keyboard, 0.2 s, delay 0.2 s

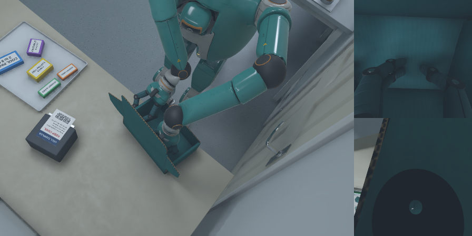R 35 1078 517, -57 69 -44, 64 4 -76, 21, tips 0 -20 145, 12 22 145, -12 16 146. L 138 1094 409, -1 100 -1, 64 0 -77, 26, tips 0 22 144, 12 -20 145, -12 -22 145. Base. Camera 1963, 15 89 42, 99 -17 0

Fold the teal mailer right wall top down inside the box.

R> x7 thumb 0 3 -2 L> z8
